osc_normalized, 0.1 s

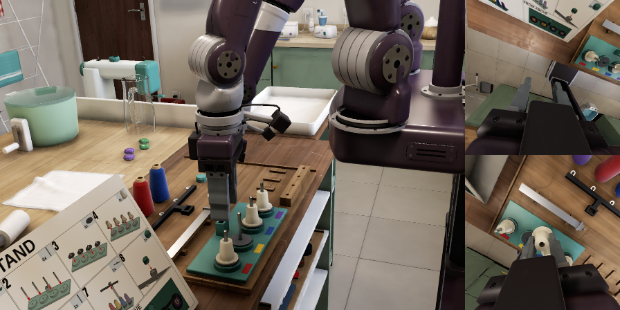R 387 107 155, 18 15 -97, 69 -73 2, 28. L 245 411 281, 1 0 -100, 18 -98 0, 46. Base. Camera -40 1059 650, 35 -86 -38, -93 -36 -4

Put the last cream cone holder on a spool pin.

[-0.071, 0.080, 0.001, -0.001, 0.000, 0.058, 0.60, 0.000, 0.000, 0.000, 0.000, 0.000, 0.000, 0.02, 0.000, 0.000, 0.000]
